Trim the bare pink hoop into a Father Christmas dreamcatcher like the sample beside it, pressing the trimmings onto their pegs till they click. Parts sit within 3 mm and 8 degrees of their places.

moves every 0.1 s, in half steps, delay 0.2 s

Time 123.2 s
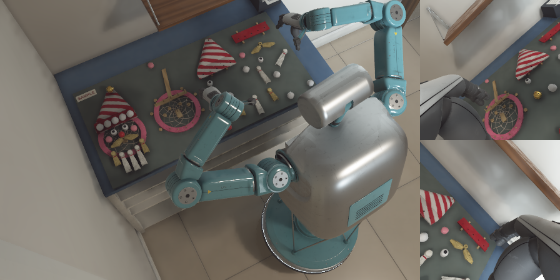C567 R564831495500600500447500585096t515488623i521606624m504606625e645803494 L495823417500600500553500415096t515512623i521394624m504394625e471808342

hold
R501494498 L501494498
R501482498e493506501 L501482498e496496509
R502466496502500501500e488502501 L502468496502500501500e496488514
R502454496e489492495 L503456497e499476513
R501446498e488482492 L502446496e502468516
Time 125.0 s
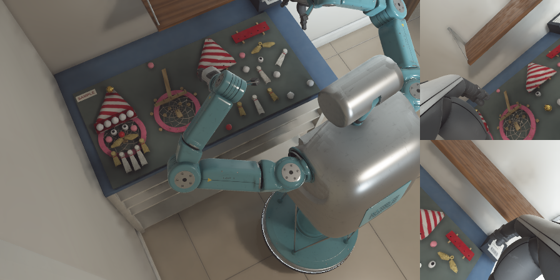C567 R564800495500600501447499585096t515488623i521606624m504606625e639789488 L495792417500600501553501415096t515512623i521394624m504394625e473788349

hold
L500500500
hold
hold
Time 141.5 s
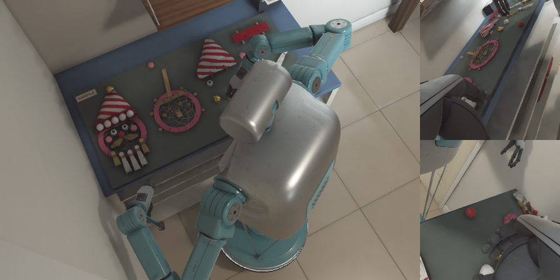C567 R520873461500600500423500437033t515523624i524571626m506571625e606819487 L438862345500600500495500400096t515512623i521394624m504394625e473833265

R533520530501506498500
R515520515
hold
hold
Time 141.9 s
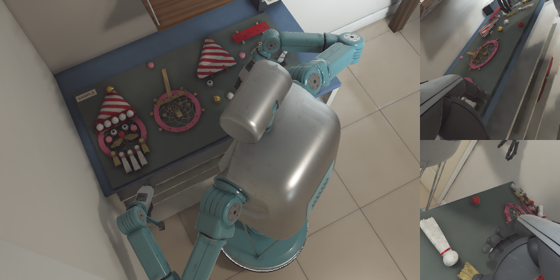C567 R528875469500600499419499441033t515523624i524571626m506571625e616824477 L438862345500600500495500400096t515512623i521394624m504394625e472833265

hold
R502512501502500501500
R502524501
R502530501
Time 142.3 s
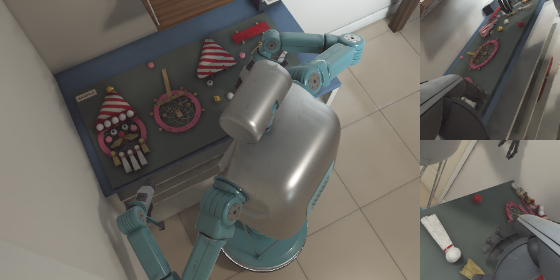C567 R528876469500600500419500441033t515523624i524571626m506571625e616824476 L438862345500600500495500400096t515512623i521394624m504394625e472833265

R502526501
R501524503
R500520500
R498512499
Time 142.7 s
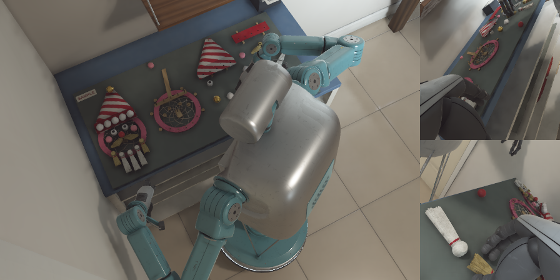C567 R529882469500600500419500441033t515523624i524571626m506571625e616826475 L438862345500600500495500400096t515512623i521394624m504394625e472833265

R500508500501500498500
Ri500501500
Ri500502500
hold
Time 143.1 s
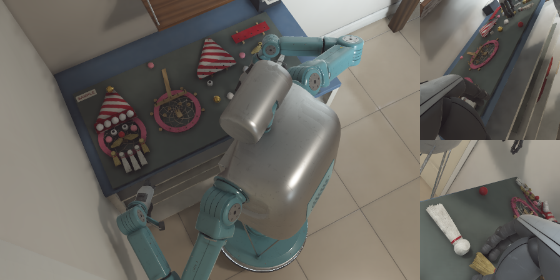C567 R528883469500600500419500441033t515522624i524570625m506571625e616826475 L438862345500600500495500400096t515512623i521394624m504394625e472833265

R502506501
R502502501
Rt499501500i500502500
R500502500
L500500500
hold
Ri500499500
Rt500503500i500498500m500497500
Rt500505500i500496500m500495500
Ri500496500
Rt500506500i500496500m500495500
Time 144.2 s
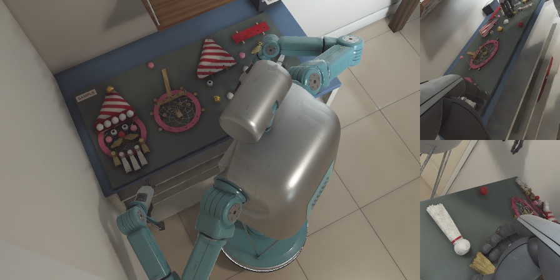C567 R528883469500600501419500441033t515523624i524570625m506570625e616826475 L438862345500600500495500400096t515512623i521394624m504394625e472833265

Rt500506500i500496500m500495500
Rt500507499i500496500m500495500
Rt500508499i500496500m500495500
Rt500508499i500496500m500495500
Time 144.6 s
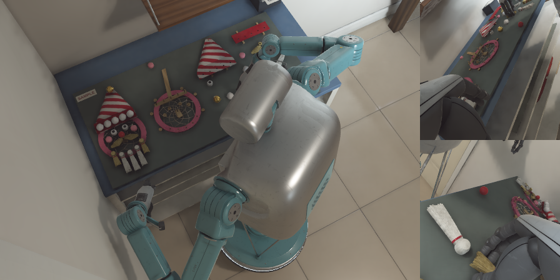C567 R529883470501600501419501441025t515524625i524565625m506564625e616826476 L438862345500600500495500400096t515512623i521394624m504394625e472833265

Rt500508499i500496500m500495500
Rt500508499i500495500m500495500
Rt500503499i500495500
Rt500505499i499500500m500498499
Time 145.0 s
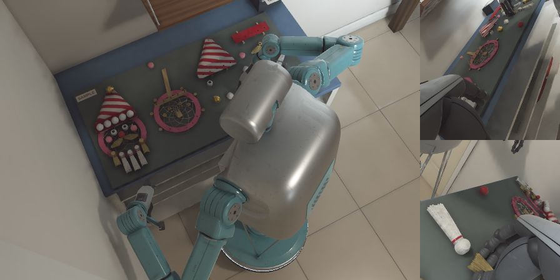C567 R529883470501600501419501441018t515527625i524561625m506558626e616826476 L438862345500600500495500400096t515512623i521394624m504394625e472833265

Rt500510498i499499499m500497498
Rt501513497i499498499m500497498
R500500500t501512497
R496484498i500496499m500496498
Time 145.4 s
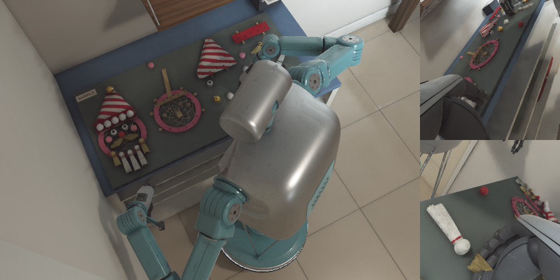C567 R529883470500600501419501441016t515527625i524560625m506557625e616826476 L438862345500600500495500400096t515512623i521394624m504394625e472833265

R491464496
R476454489t500509498
R462458483t500507499i499497499
R451472478500502500500m499496499e459462554
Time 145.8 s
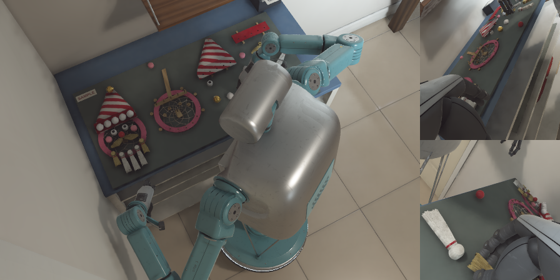C567 R527878469500600501419501441015t515529625i524560626m507557625e615825476 L438862345500600500495500400096t515512623i521394624m504394625e472833265

R448486479t500508498e451458557
R452494481499502502500e453488538
R452498481499504502500t500510498i499496499m500495498e455542513
R434498471t500508498m500496498e435600493
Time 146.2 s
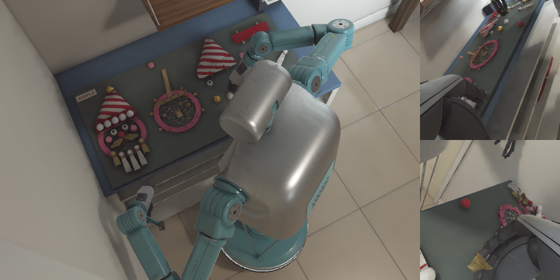C567 R517873465501600501419501442015t515529625i524560626m506557626e607818486 L438862345500600500495500400096t515512623i521394624m504394625e472833265

R411496463500504500500e403622487
R395492456500504500500
R391492454500506500500
R394494449t501509498m499495498
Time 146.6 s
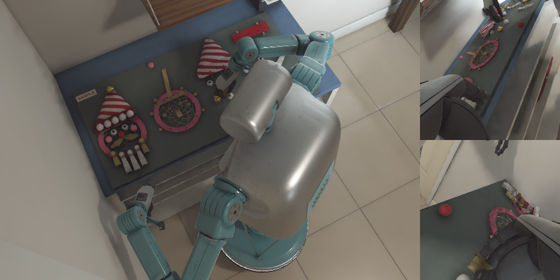C567 R502873458501600501417501445015t515529625i523560626m507557626e593834487 L438862345500600500495500400096t515512623i521394624m504394625e472833265

R399496442501504503500t501510498
R404500436499506502500
R409502429499508502500
R417506421500508500500i500495498
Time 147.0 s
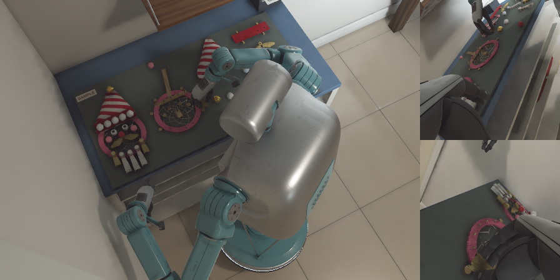C567 R480872447501600501415501447015t515529625i523560626m506557626e565849483 L438862345500600500495500400096t515512623i521394624m504394625e472833265

R424508414502508501500
R429510414501508503500
R434510416499506502500
R451516437499504502500
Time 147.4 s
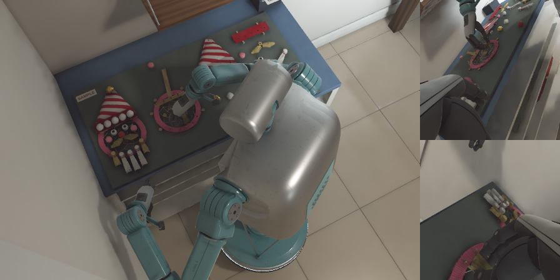C567 R463873430501600501412502452014t515529625i524560625m506557626e544854472 L438862345500600500495500400096t515512623i521394624m504394625e472833265

R472522464499504502500
R489520484t500509498i499496499
Rt500508498i499497499m500496498
hold
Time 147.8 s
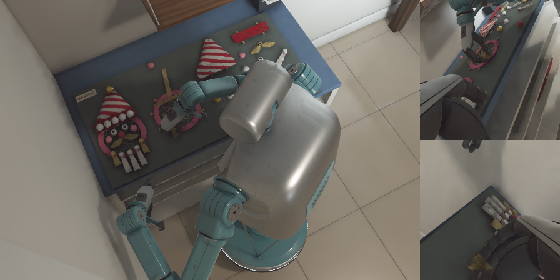C567 R454877419501600501411501455014t515529625i524559625m506557626e533856463 L438862345500600500495500400096t515512623i521394624m504394625e472833265

R499500502
hold
R500500500500498500500
R498502499502496501500
R496504500504496502500
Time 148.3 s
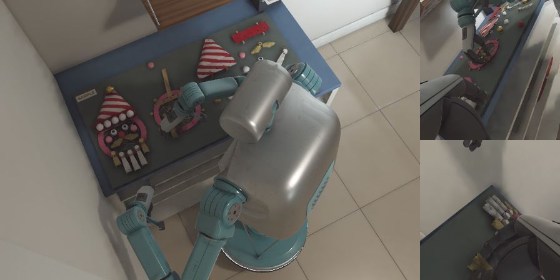C567 R454878419500600500411501455015t515529625i524560625m506557626e533857462 L438862345500600500495500400096t515512623i521394624m504394625e472833265

R496504500505494502500
R498504499
R500508500
R500512500
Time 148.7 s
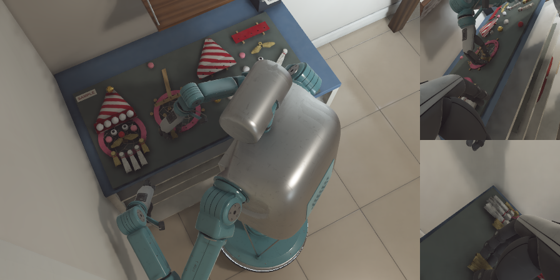C567 R453878419499600503412501452015t515529625i524560625m506557626e533856462 L438862345500600500495500400096t515512623i521394624m504394625e472833265

R500512500
R500510500
R500506500
hold
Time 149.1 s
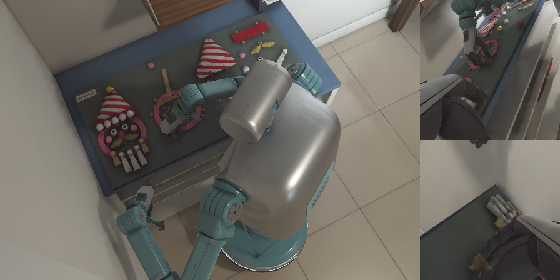C567 R453880419499600503412501452015t515529625i524560625m506557626e533857462 L438862345500600500495500400096t515512623i521394624m504394625e472833265

hold
Rt500505499i500498499m500498499
Rt500501500i500499500m500499500
Rt500499500i500501500m500501500
Rt500499500i500502500m500501500
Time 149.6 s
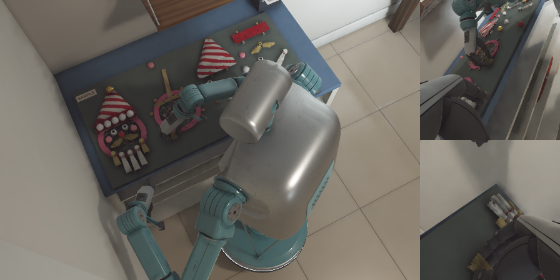C567 R453881419499600503412501452015t515529625i524560625m506557626e533857462 L438862345500600500495500400096t515512623i521394624m504394625e472833265

Rt500498500i500502500m500502500
Rt500498500i500503500m500503500
Rt500495500i500506500m500509500
Rt500495499i500508500m500511499
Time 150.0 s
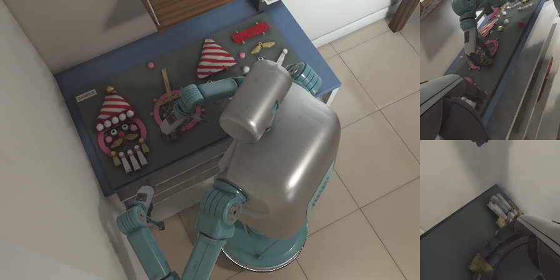C567 R453881419499600503412501452019t515527625i524562625m506559626e533857462 L438862345500600500495500400096t515512623i521394624m504394625e472833265

Rt500497499
Rt500500499m500504500
hold
hold
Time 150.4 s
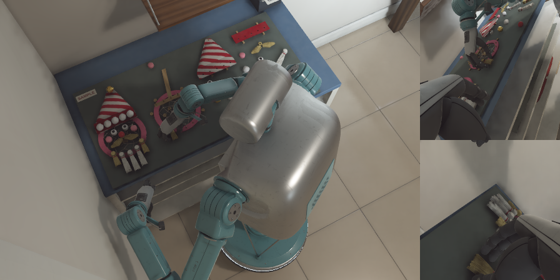C567 R453881419499600503412501452031t515522625i524569625m506568625e533857462 L438862345500600500495500400096t515512623i521394624m504394625e472833265

R500496500
R500480500
R500464500
R500460500
R500468500
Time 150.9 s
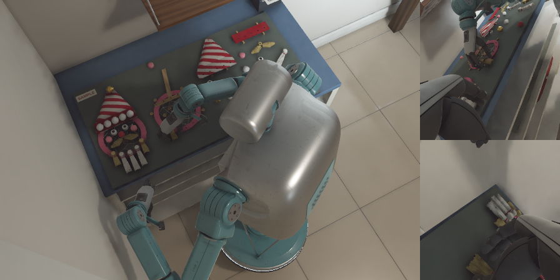C567 R453879419499600503412501452033t515523624i524570625m506571625e533856462 L438862345500600500495500400096t515512623i521394624m504394625e472833265

R500480500
hold
hold
hold
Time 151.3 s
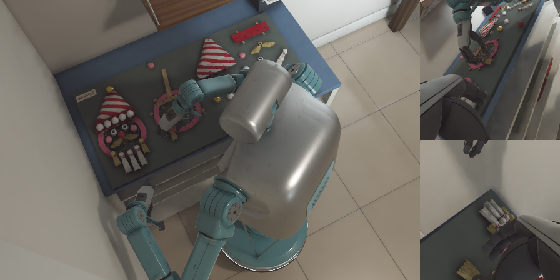C567 R453873419499600503412501452033t515523624i524570625m506571625e530854463 L438862345500600500495500400096t515512623i521394624m504394625e472833265

Rt500498501i499503501m500499499
Rt500490502i498513502m499487491
Rt500478501i496525501m499478475
Rt500471499i493529498m500476460
Rt501475497i494521496m501487462
Ri496510497
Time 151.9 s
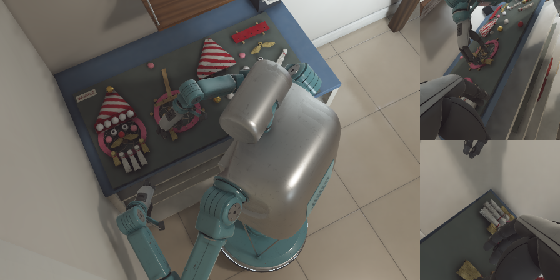C567 R453873419499600503412501452043t515512626i522585628m505557614e530854463 L438862345500600500495500400096t515512623i521394624m504394625e472833265

Rm500500490
hold
hold
hold
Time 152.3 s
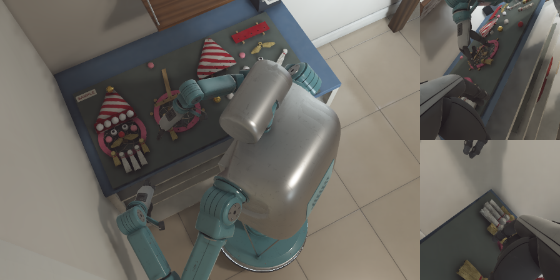C567 R453873419499600503412501452071t516489623i516605624m506544577e530854463 L438862345500600500495500400096t515512623i521394624m504394625e472833265

R506492511t500501500i500495501
R515484526500504500500t500506502i500488502
R529488552500508500500t499512501i499484498
R544498574498510499500t499514501i499487494
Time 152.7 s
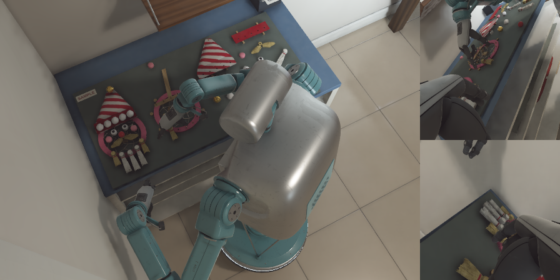C567 R454872420499600503412501452069t516488623i516602625m506544575e530854463 L438862345500600500495500400096t515512623i521394624m504394625e472833265

R553504587498512499500t500511498i500489487
R553504592498514499500t500509493i501489485e578500541
R553506593498514499500t500511485i501490489
R555510594498514499500t500510484i501492495
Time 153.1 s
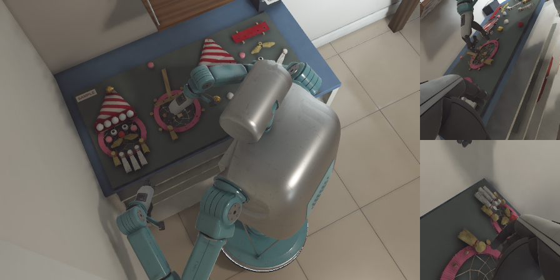C567 R463871436499600502409500459044t515504624i515582615m506544575e541854471 L438862345500600500495500400096t515512623i521394624m504394625e473833265

R555512592500514500500t501510489i501498499
R555514592500514500500t500503498i500499499
R555516592499514497500t500502500i501496499m500500498
R553518592499514497500t500502499i500498500m500500499
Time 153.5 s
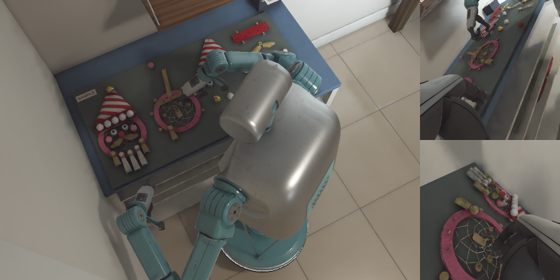C567 R475873455499600501405500469026t516517607i517574608m506544575e560852479 L438862345500600500495500400096t515512623i521394624m504394625e472833265

R551520588498514499500
R545520577500512500500t501504499m500500501
R531522553500508500500t500501499i500499500
R516526527500504500500t500503499i500496499m500500498
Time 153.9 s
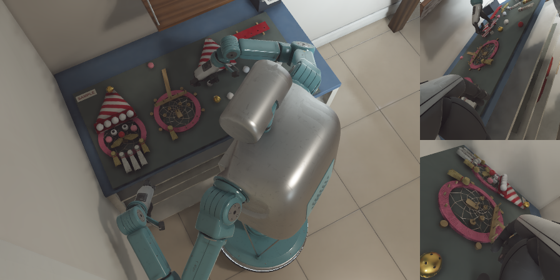C567 R486877474500600500402500478023t516520607i517571607m506544574e577846484 L438862345500600500495500400096t515512623i521394624m504394625e473833265

R506518511t500500499i500500501m501500500
Rt501501500i500501500m500500501
R500502500m500500501
Ri500501500
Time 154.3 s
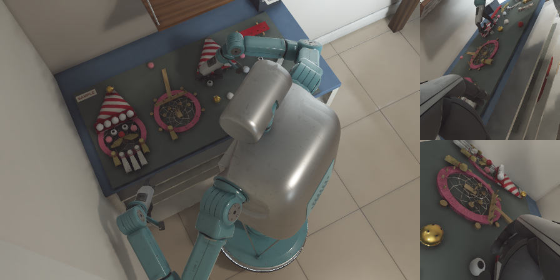C567 R489881479500600500402500481020t516522606i517570608m506544573e583843484 L438862345500600500495500400096t515512623i521394624m504394625e472833265

hold
hold
R501514498
R503530499
R503536499
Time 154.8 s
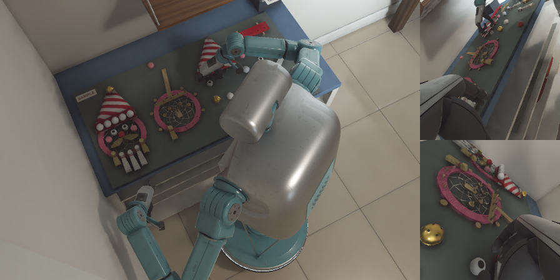C567 R489881479500600500402500481020t517522606i517571608m506544574e583843484 L438862345500600500495500400096t515512623i521394624m504394625e472833265

R500530500
R500518500
hold
hold
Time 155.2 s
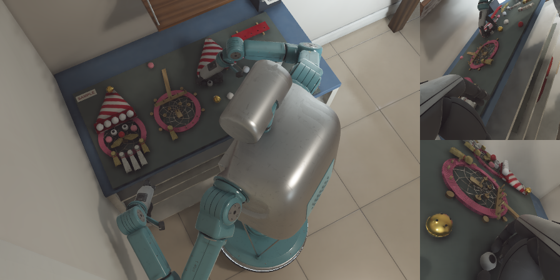C567 R489888479500600500402500481020t517522606i517571608m506544574e584845483 L438862345500600500495500400096t515512623i521394624m504394625e472833265

Rt500503500i500497500
Rt500505500i500495500
hold
Ri500495500
Rt500502500i500495500
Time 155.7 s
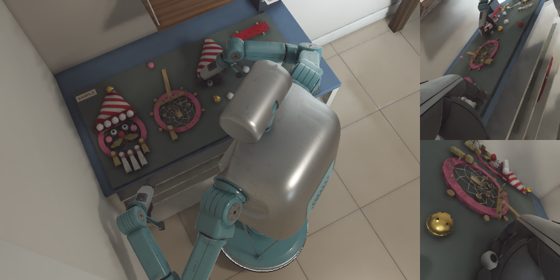C567 R489888479500600500402500481015t517526606i517568607m506544574e584845482 L438862345500600500495500400096t515512623i521394624m504394625e472833265

hold
Rt501502500i501495500
Rt500499500i500499500
Rt500501499i500498499m500500499
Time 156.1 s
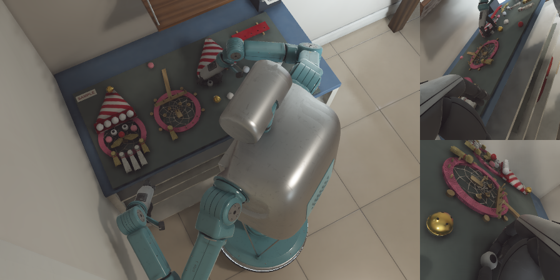C567 R489888479500600500402500481011t517528606i518564608m506544574e584845482 L438862345500600500495500400096t515512623i521394624m504394625e472833265

Rt500502498i500498498m500500497
R500498500t500504499i500496499
R496484498m500500497
R492468494m500500497
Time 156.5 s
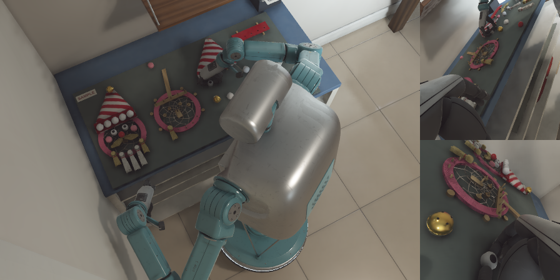C567 R490888479500600500402500481010t517529606i518563607m506544572e584845482 L438862345500600500495500400096t515512623i521394624m504394625e472833265

R477464483500502500500i501496498m500500497
R460468471m500500497
R438476457500502500500
R423484446500504500500m500500497
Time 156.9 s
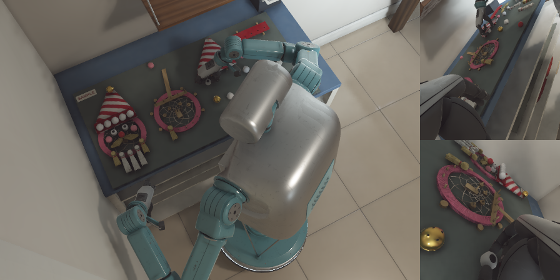C567 R486882477500600500402500482009t517530606i518563608m506544568e581845483 L438862345500600500495500400096t515512623i521394624m504394625e472833265

R417492441500504500500
R416494439500504500500
R415498440500504500500
R415500440500504500500
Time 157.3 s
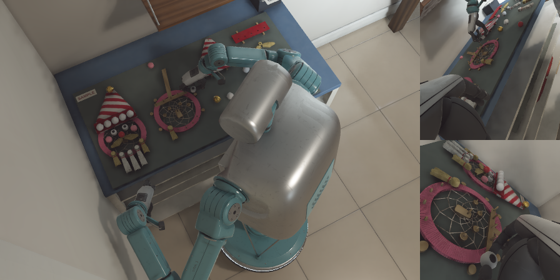C567 R470879466500600500401500484009t518530607i518563608m506544565e564851480 L438862345500600500495500400096t515512623i521394624m504394625e472833265

R420502443499504502500
R431504449499504502500
R454514466
R475522482
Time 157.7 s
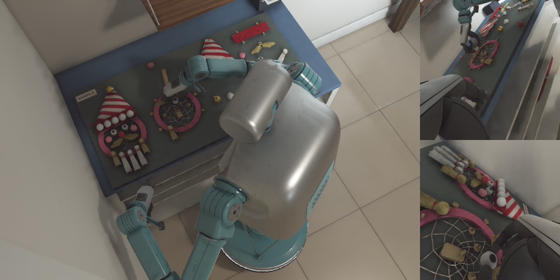C567 R453879453500600500401500487008t518530607i518563608m506544565e545854473 L438862345500600500495500400096t515512623i521394624m504394625e472833265

R492518494
hold
hold
hold
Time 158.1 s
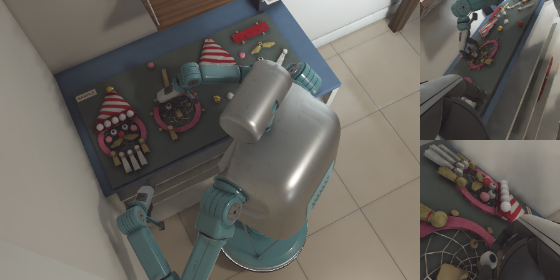C567 R448882450500600500401500488008t518530607i518563608m506544565e539855469 L438862345500600500495500400096t515512623i521394624m504394625e472833265

R500502500
R501506503502502501500
R501510503
R500512500
R500512500
R500510500
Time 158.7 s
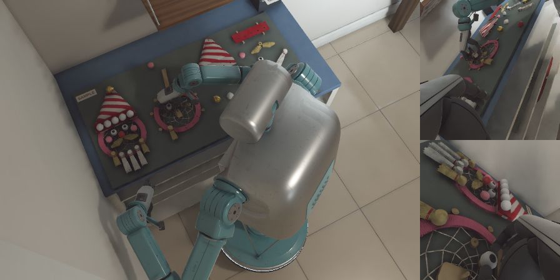C567 R448884450500600500401500489008t518530607i518563608m506544565e540856468 L438862345500600500495500400096t515512623i521394624m504394625e472833265

R500506500
hold
hold
Rt500501499i500498499
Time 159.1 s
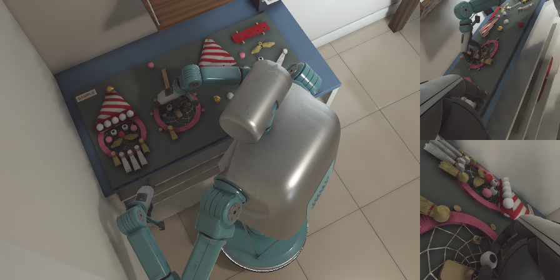C567 R448886450500600500401500489008t518530607i518563608m506544565e540856468 L438862345500600500495500400096t515512623i521394624m504394625e472833265

Rt500499500i500499500
Ri500501500
Rt500498500i500502500
Rt500498500i500502500
Rt500497500i500503500
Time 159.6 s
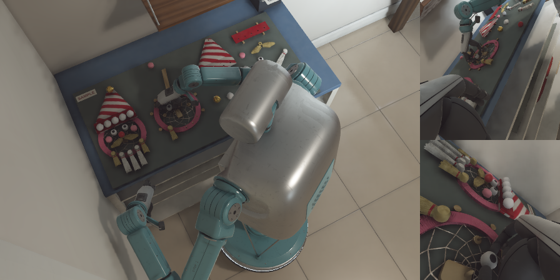C567 R448886450500600500401500489011t518528606i518564608m506544565e540856468 L438862345500600500495500400096t515512623i521394624m504394625e472833265

Rt499493501i499507500m500500503
Rt499495500m500500506
Rm500500506
Rm500500505
R499490502m500500504
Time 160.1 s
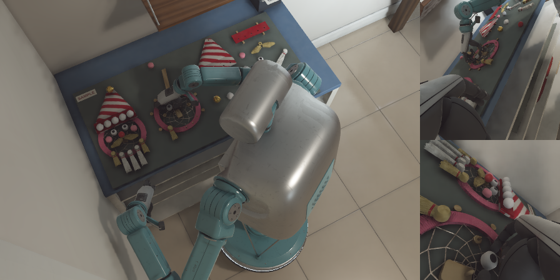C567 R448886450500600500401500489020t517522607i517571608m506543568e540856468 L438862345500600500495500400096t515512623i521394624m504394625e472833265

R498474505
R491464520500506500500
R483466543500516500500
R474472563500526500500
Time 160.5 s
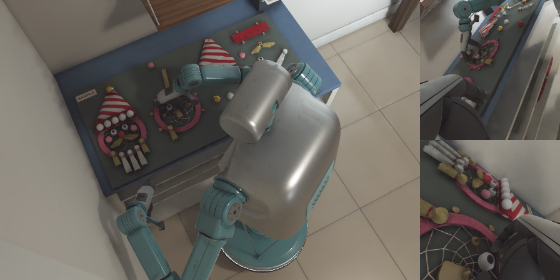C567 R448884450500600500401500489021t517522606i517572608m506543573e540856469 L438862345500600500495500400096t515512623i521394624m504394625e472833265

R468480578500532500500
R462486586500534500500
R462490590500534500500
R462492590500534500500
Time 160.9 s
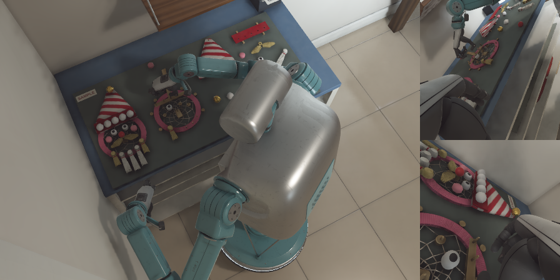C567 R443877463500600500400500505021t517522606i517572608m506543574e535852471 L438862345500600500495500400096t515512623i521394624m504394625e472833265

R463494589500534500500
R463496589500536500500
R462498590502536501500
R465504583502532501500
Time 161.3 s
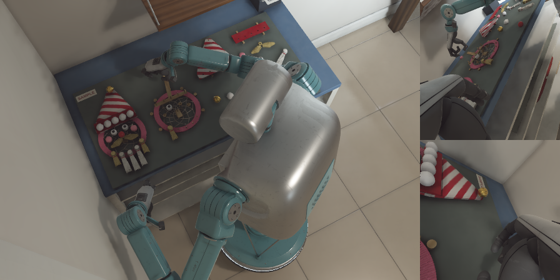C567 R435876481501600499404501529021t517522606i517572608m506543574e528846472 L438862345500600500495500400096t515512623i521394624m504394625e472833265

R472512568502528501500
R481520548502520501500
R489528526502510501500
R495524511
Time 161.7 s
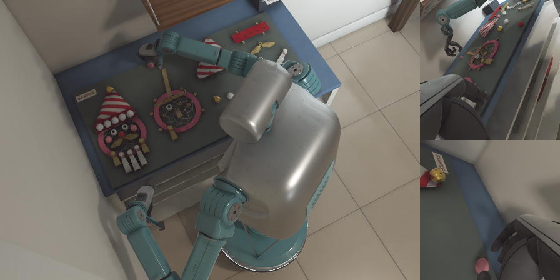C567 R428876498501600499414501551021t517522606i517572608m506543574e519839471 L438862345500600500495500400096t515512623i521394624m504394625e472833265

R497514501
hold
hold
hold
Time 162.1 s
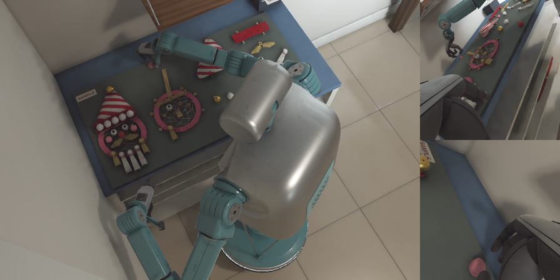C567 R427881502500600500416500555021t517522606i517572608m506543574e517837470 L438862345500600500495500400096t515512623i521394624m504394625e472833265

R502516501
R504530500
R504536500
R502530501
